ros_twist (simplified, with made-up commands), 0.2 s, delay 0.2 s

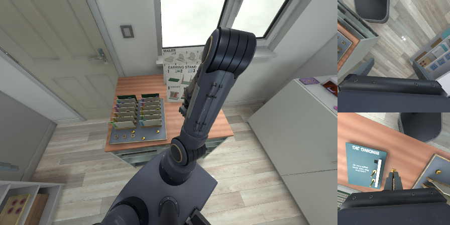R 213 -422 115, 0 1 -100, 24 97 1, 3. L 471 358 301, 0 0 -100, 0 100 0, 110. Base. Head -46 56. Camera 21 -51 756, 39 -40 -83, -72 -69 0

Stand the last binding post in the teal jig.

right_twist: {linear: {x: -0.057, y: -0.095, z: -0.052}, angular: {x: 0.01, y: 0.02, z: 0.04}}
right_gripper: {position: 0.000}
left_twist: {linear: {x: 0.000, y: 0.000, z: 0.000}, angular: {x: 0.00, y: 0.00, z: 0.00}}
left_gripper: {position: 0.110}
cmd_vel: {linear: {x: 0.000, y: 0.000}, angular: {z: 0.00}}
head: {pan: 0.00, tilt: 0.00}
